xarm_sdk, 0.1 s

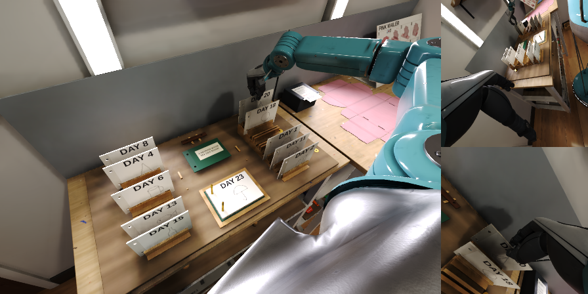R 485 -566 982, -4 -17 -98, 98 -20 -1, 0, tips 16 41 123, 21 54 125, 3 54 124. L 361 330 1055, 0 0 -100, -49 87 0, 96, tips 15 12 123, 21 -106 124, 4 -106 125. Base. Head -42 48. Camera 117 -53 1389, 50 -45 -74, -67 -74 0
right.set_servo_cartesian([485.4, -566.2, 982.5, -179.5, 10.0, 78.6])
right.set_gripper_position(0)
right.move_thumb(15.8, 41.5, 123.3)
right.move_index(21.4, 54.2, 124.8)
right.move_middle(3.5, 54.0, 124.2)
left.set_servo_cartesian([361.2, 330.1, 1055.2, -180.0, 0.1, -150.5])
left.set_gripper_position(850)
left.move_thumb(15.2, 12.0, 123.1)
left.move_index(21.2, -105.7, 124.2)
left.move_middle(4.1, -106.2, 125.3)
base.move(0.0, 0.0, 0.0)
head.move(-42.3, 47.6)

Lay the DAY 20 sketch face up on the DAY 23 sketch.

right.set_servo_cartesian([492.1, -559.6, 1028.1, -174.2, 10.1, 79.2])
right.move_thumb(17.1, 59.1, 115.6)
right.move_index(20.5, 45.3, 121.1)
right.move_middle(4.4, 45.2, 119.4)
left.set_servo_cartesian([361.2, 330.2, 1055.2, -180.0, 0.1, -150.5])
